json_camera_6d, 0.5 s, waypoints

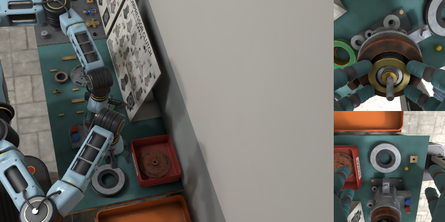R -185 151 1465, -13 55 82, -95 15 -26, 108, tips 18 -62 131, 19 62 131, -19 63 131, -19 -63 131. L -237 22 1635, -13 55 82, -24 79 -57, 39, tips 19 28 112, 19 -28 112, -19 -27 112, -19 27 112. Base. Camera 1553, 13 -55 -82
{"right": {"position": [-0.185, 0.151, 1.465], "rotation": [0.270, 0.821, -0.504, -0.954, 0.155, -0.258], "gripper": 0.108, "thumb": [0.018, -0.062, 0.131], "index": [0.019, 0.062, 0.131], "middle": [-0.019, 0.063, 0.131], "ring": [-0.019, -0.063, 0.131]}, "left": {"position": [-0.237, 0.022, 1.635], "rotation": [0.961, 0.274, -0.027, -0.240, 0.788, -0.567], "gripper": 0.039, "thumb": [0.019, 0.028, 0.112], "index": [0.019, -0.028, 0.112], "middle": [-0.019, -0.027, 0.112], "ring": [-0.019, 0.027, 0.112]}, "base": [0.000, 0.000, 0.000]}

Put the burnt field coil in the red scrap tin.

{"right": {"position": [-0.185, 0.151, 1.465], "rotation": [0.269, 0.821, -0.504, -0.954, 0.154, -0.258], "gripper": 0.109, "thumb": [0.018, -0.063, 0.131], "index": [0.019, 0.063, 0.131], "middle": [-0.019, 0.063, 0.131], "ring": [-0.019, -0.063, 0.131]}, "left": {"position": [-0.237, 0.023, 1.636], "rotation": [0.962, 0.273, -0.028, -0.240, 0.787, -0.568], "gripper": 0.031, "thumb": [0.019, 0.023, 0.109], "index": [0.019, -0.022, 0.109], "middle": [-0.019, -0.022, 0.109], "ring": [-0.019, 0.022, 0.110]}, "base": [0.000, 0.000, 0.000]}
